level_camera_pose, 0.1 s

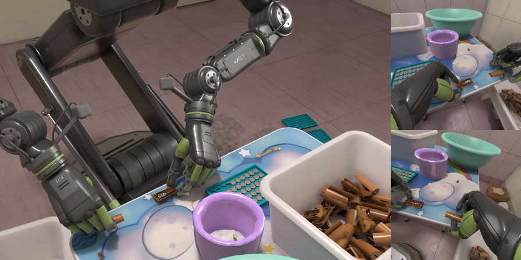R -160 612 561, 37 91 21, 51 -1 -86, 16, tips 17 25 106, 18 67 108, 6 44 74, -10 40 66, -21 39 59. L -38 610 647, -50 80 -32, -54 0 84, 6, tips 16 -32 124, 16 -61 125, 7 -44 69, -10 -41 61, -21 -40 55. Camera 624, 0 59 81, 100 0 0
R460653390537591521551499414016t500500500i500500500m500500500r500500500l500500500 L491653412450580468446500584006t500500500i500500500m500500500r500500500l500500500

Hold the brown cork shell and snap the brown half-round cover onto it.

R460653390536591521551499414012t500503499i500497499m500500499r500500499 L491653412450580468446500584000t499497499i501504499m500500499
